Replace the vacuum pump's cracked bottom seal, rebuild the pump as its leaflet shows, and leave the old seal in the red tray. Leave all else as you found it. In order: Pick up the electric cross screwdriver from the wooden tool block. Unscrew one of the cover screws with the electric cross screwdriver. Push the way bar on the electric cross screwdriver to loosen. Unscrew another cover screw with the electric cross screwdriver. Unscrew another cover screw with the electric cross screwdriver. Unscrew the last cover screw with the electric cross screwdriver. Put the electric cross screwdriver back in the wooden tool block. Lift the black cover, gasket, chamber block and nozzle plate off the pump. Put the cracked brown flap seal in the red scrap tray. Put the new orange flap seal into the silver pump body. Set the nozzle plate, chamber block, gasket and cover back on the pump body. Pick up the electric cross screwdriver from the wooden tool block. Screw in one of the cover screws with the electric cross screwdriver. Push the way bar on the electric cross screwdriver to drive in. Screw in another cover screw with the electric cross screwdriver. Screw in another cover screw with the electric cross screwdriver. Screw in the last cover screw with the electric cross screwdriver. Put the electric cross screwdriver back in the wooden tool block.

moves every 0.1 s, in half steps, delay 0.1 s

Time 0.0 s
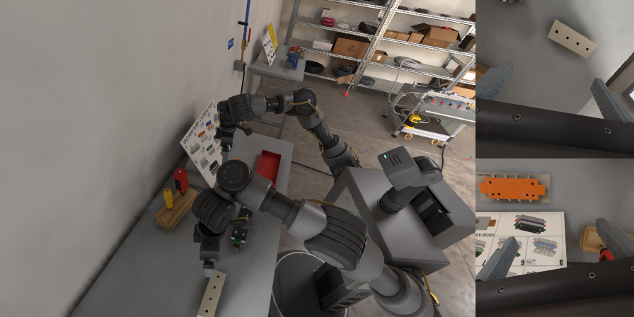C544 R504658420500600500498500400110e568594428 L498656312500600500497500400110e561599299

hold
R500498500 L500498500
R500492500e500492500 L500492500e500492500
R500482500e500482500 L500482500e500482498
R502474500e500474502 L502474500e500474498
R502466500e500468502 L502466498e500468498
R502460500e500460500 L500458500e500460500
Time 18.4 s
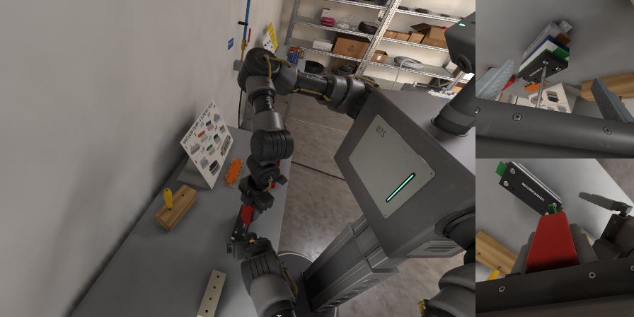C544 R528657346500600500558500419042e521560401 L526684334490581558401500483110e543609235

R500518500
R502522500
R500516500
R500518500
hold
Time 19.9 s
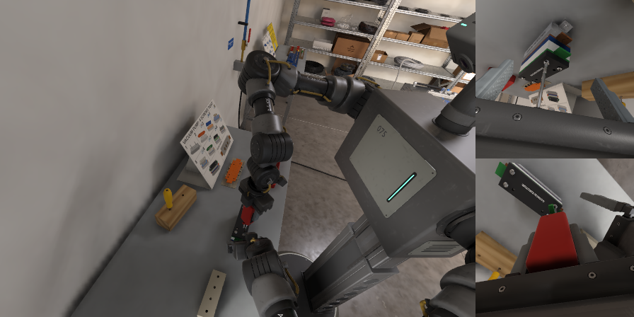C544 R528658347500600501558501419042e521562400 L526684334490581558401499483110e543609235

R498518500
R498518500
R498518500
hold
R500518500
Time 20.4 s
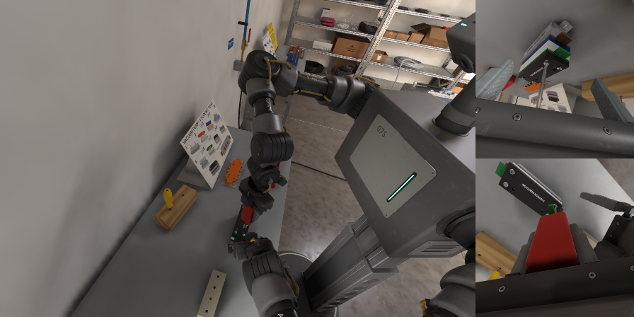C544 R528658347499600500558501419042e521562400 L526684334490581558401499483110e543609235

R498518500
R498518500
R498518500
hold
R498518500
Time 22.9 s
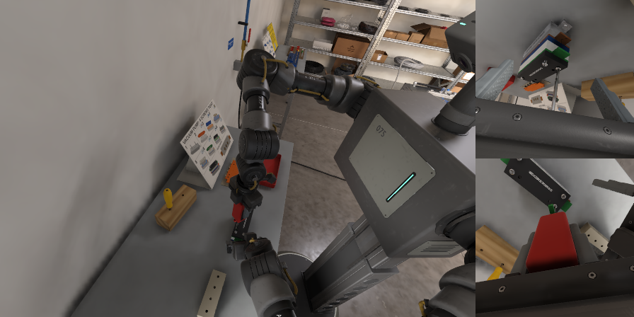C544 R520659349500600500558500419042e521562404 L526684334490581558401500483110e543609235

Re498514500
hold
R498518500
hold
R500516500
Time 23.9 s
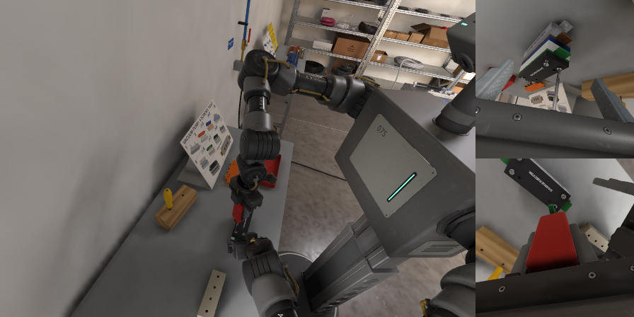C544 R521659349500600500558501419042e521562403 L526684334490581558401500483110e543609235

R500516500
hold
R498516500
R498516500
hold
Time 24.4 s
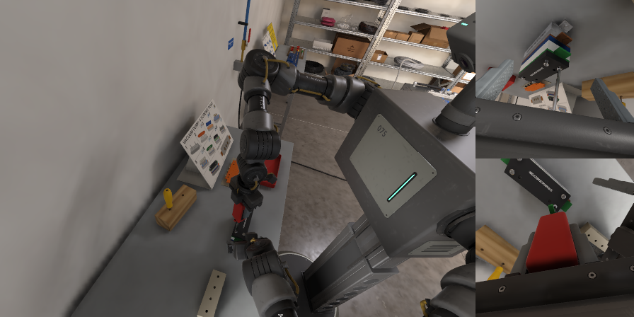C544 R521659349500600501558501419042e521562403 L526684334490581558401499483110e543609235

R500516500
hold
R498514500
hold
hold
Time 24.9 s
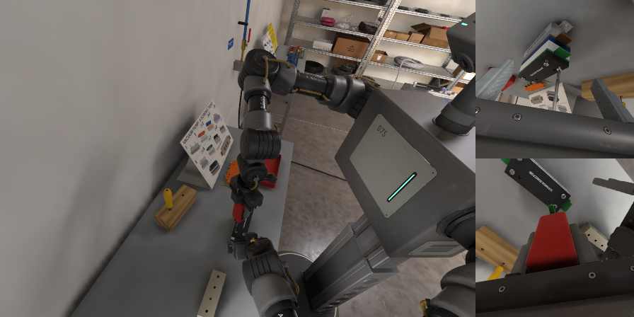C544 R521658349500600501558501419042e521562403 L526684334490581558401500483110e543609235

hold
hold
R500514500
hold
hold
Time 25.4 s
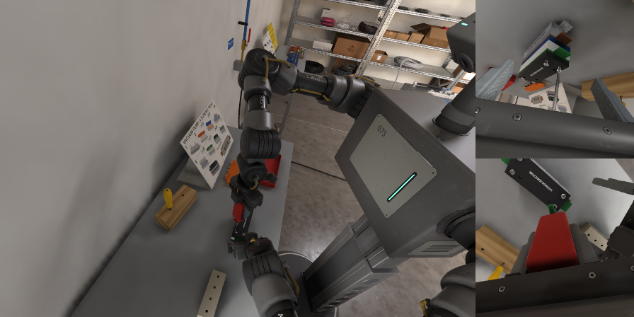C544 R521658349499600501558501419042e521562403 L526684334490581558401500483110e543609235

hold
hold
hold
hold
hold
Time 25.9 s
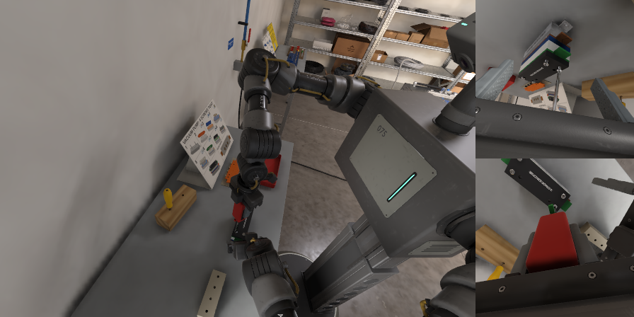C544 R521658349499600500558501419042e521562403 L526684334490581558401500483110e543609235

hold
R498498500
R500480504
R506474526
R516478551e502478554
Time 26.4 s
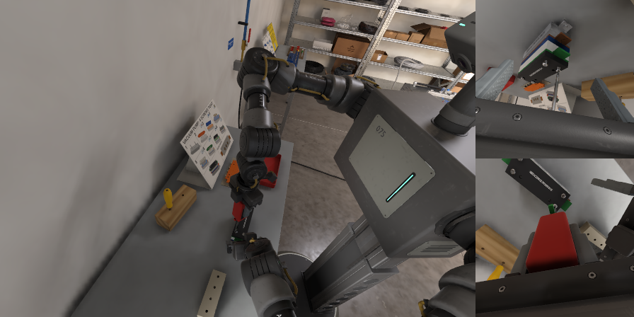C544 R520657349500600500558500419042e521561404 L526684334490581558401500483110e543609235

R527488582e504486578
R532494602e509486592
R530502606
R528508594
R519512565
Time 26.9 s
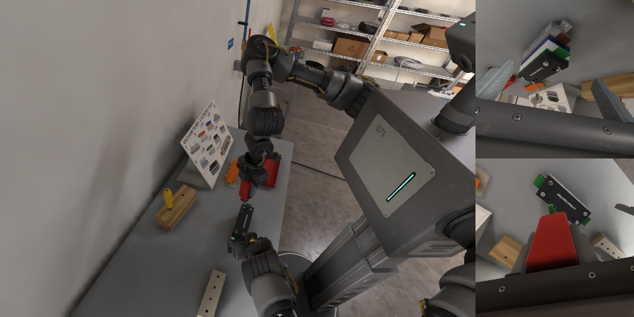C544 R527655371499600500558500419042e523558423 L526684334490581558401500483110e543609235

R513512535
R505512512
R502514502
R500520500
R500522500
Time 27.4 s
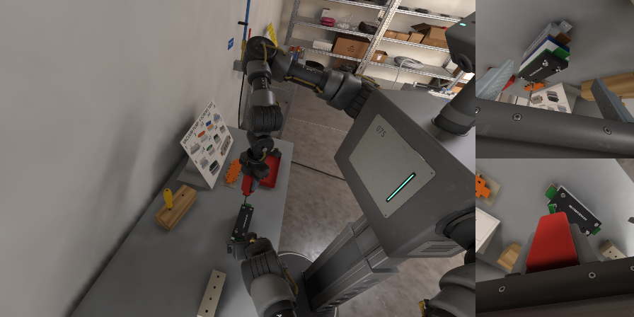C544 R529658378500600500558500419042e524561431 L526684334490581558401500483110e543609235

R500516500
R500516500
hold
hold
hold
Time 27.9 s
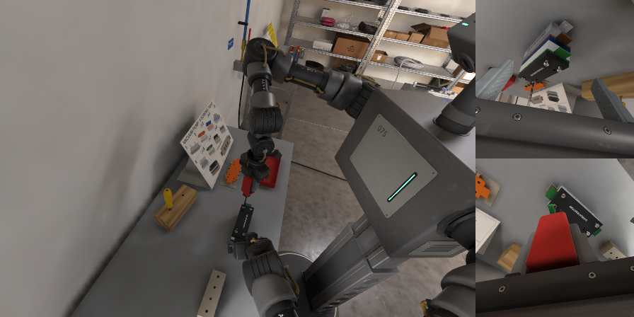C544 R529659378499600501558501419042e523562431 L526684334490581558401499483110e543609235

hold
hold
hold
hold
R498516500
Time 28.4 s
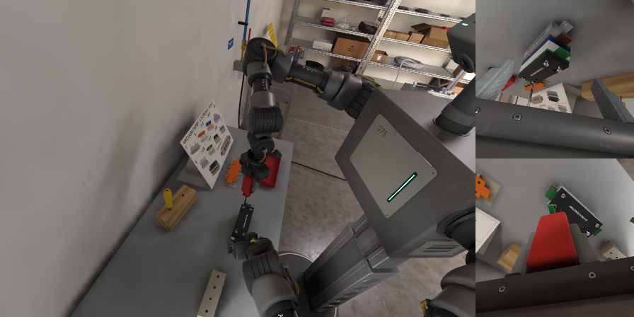C544 R529659378499600501558501419042e523562431 L526684334490581558401499483110e543609235

hold
hold
hold
hold
R498516500
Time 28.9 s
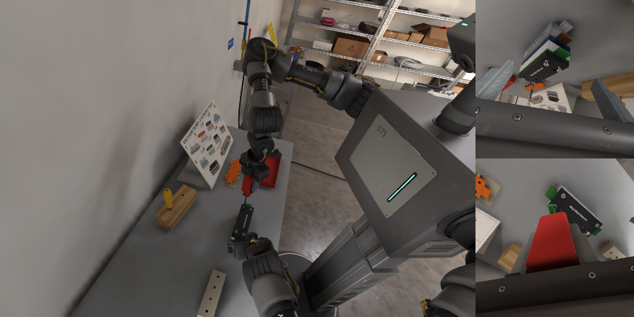C544 R529658378500600501558501419042e523561431 L526684334490581558401499483110e543609235

hold
hold
hold
R500516502
hold
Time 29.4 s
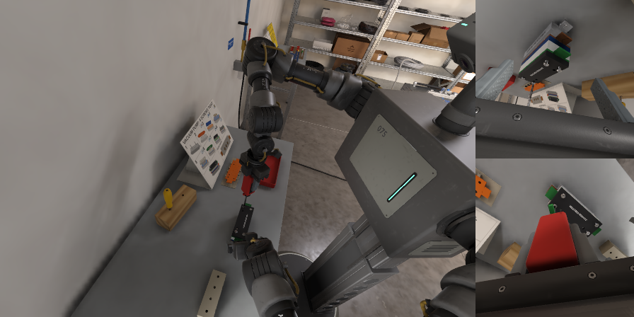C544 R529658378500600501558501419042e523561431 L526684334490581558401499483110e543609235

hold
R498516500
hold
hold
hold
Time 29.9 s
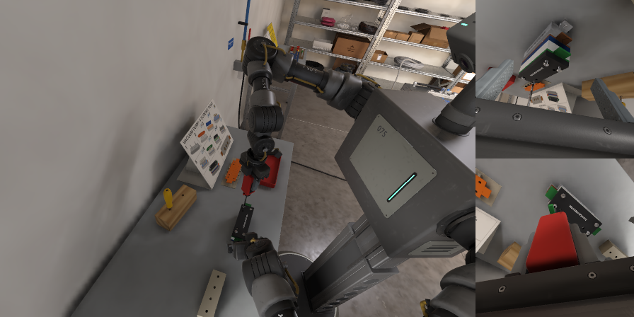C544 R529658378499600501558501419042e524561431 L526684334490581558401500483110e543609235

hold
hold
hold
hold
hold
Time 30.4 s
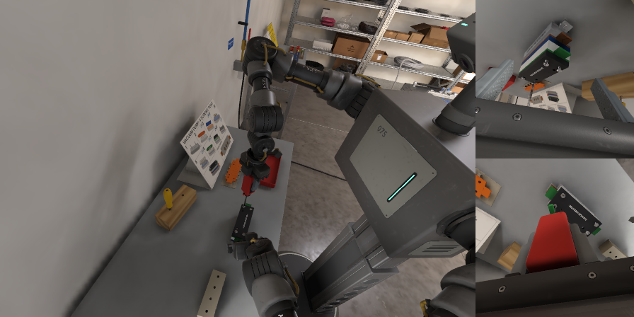C544 R529658378499600501558501419042e524561431 L526684334490581558401499483110e543609235

R498516502
hold
R498508502
R500490500
R510480497
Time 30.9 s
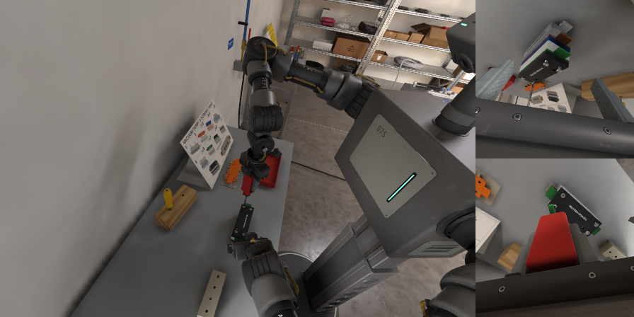C544 R529658378500600500558500419042e524561431 L526684334490581558401500483110e543609235

R531480491e501478488
R545492488e496490480
R539502489e494502480
R523510490e493510489
R508514497e497510490
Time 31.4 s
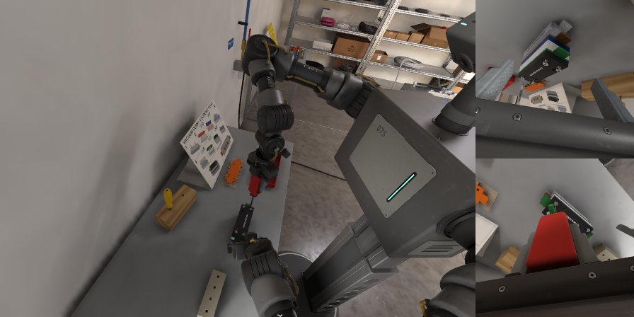C544 R536656376499600500558500419042e523559429 L526684334490581558401500483110e543609235

R500518500e496514498
R500522502e496518500
R502520500e496518498
R502518500e498514496
hold
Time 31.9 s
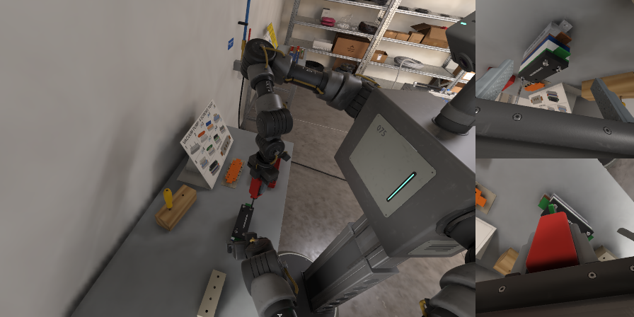C544 R537659376499600500558501419042e523561427 L526684334490581558401500483110e543609235

hold
hold
R498516500
hold
hold
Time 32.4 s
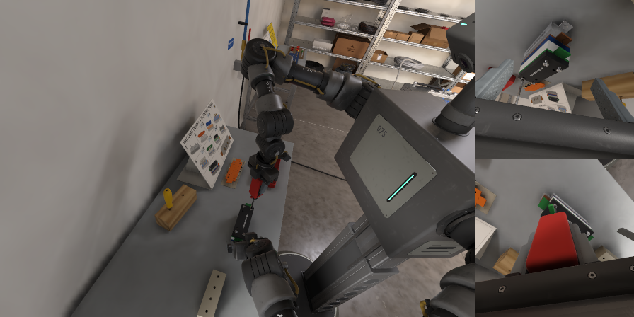C544 R537659376500600500558501419042e523561427 L526684334490581558401500483110e543609235

R498516500
hold
R498516500
hold
R498516500
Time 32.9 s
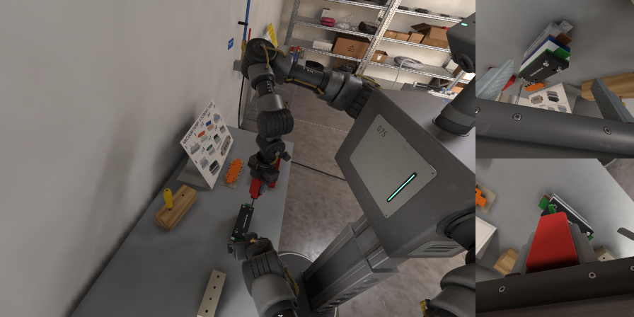C544 R537659375500600501558501419042e523561427 L526684334490581558401500483110e543609235

hold
R498516500
hold
R498516500
hold
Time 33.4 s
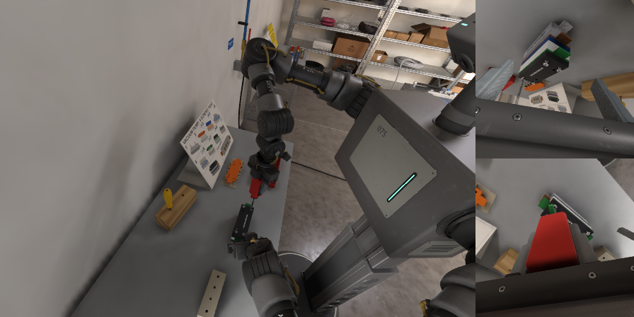C544 R537658375500600501558501419042e523561427 L526684334490581558401500483110e543609235

R498516500
hold
R498516500
hold
R498516500
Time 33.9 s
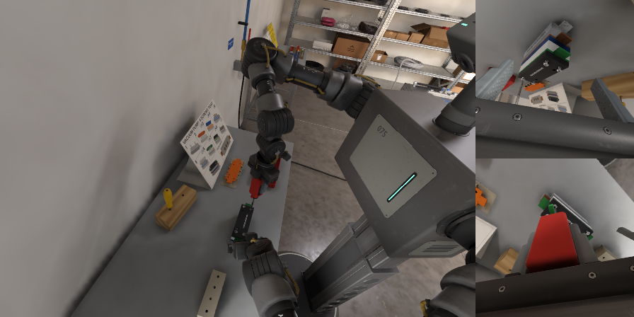C544 R537658375500600501558501419042e523561427 L526684334490581558401500483110e543609235

hold
R498516502
hold
R498516500
hold
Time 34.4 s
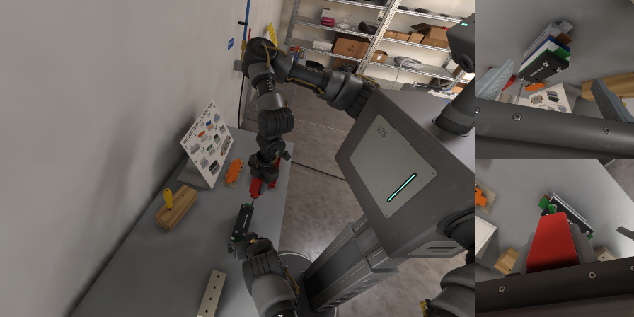C544 R537658375500600500558500419042e523560427 L526684334490581558401500483110e543609235

hold
hold
hold
hold
hold
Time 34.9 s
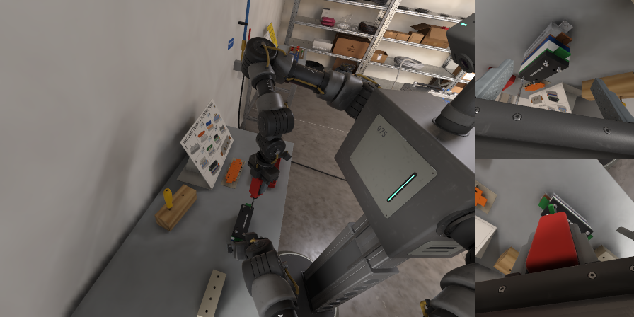C544 R537658375500600501558501419042e523560427 L526684334490581558401500483110e543609235

hold
R498496502
R496478502498502498500
R482456503498514498500
R466444507500528500500
